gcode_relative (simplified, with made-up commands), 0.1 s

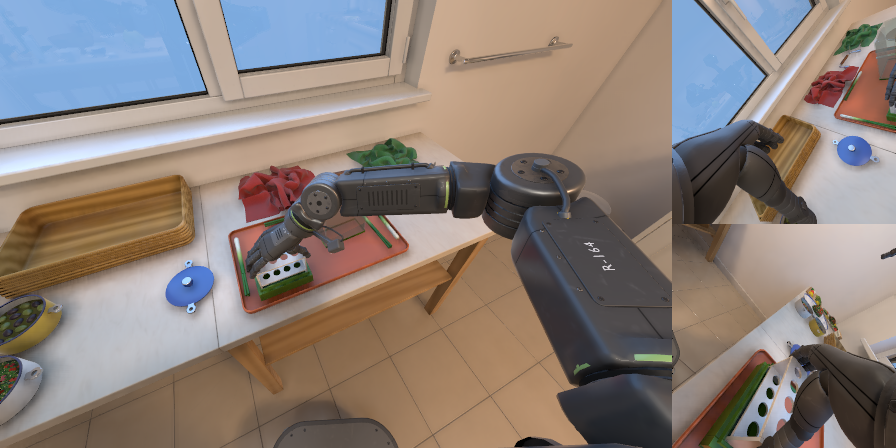R 435 103 85, 15 9 -99, -37 93 3, 81, tips 13 -21 96, 18 100 97, 4 98 101, -10 98 98, -24 91 84. L 337 433 334, 0 0 -100, -100 0 0, 81, tips 13 10 103, 18 -89 104, 3 -90 105, -11 -90 102, -24 -88 86. Base. Head -3 47. Camera 132 -2 534, 68 -3 -73, -5 -100 0

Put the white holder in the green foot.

T1 G91 G1 X0.0 Y0.1 Z-1.7
